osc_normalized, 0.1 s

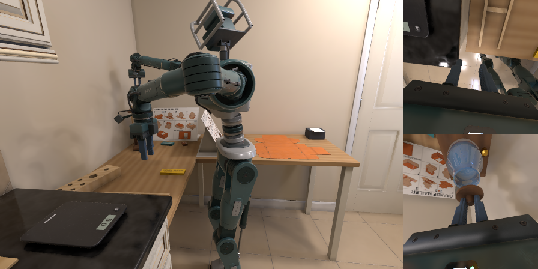R 548 -647 480, 13 -45 -88, 96 26 1, 16. L 371 272 271, -1 0 -100, -35 -94 0, 37. Base. Camera 247 983 536, -10 -96 -28, -99 11 -3

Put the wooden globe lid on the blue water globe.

[-0.002, 0.013, -0.010, 0.000, 0.000, 0.000, 1.00, 0.000, 0.000, 0.000, 0.000, 0.000, 0.000, 0.33, 0.000, 0.000, 0.000]
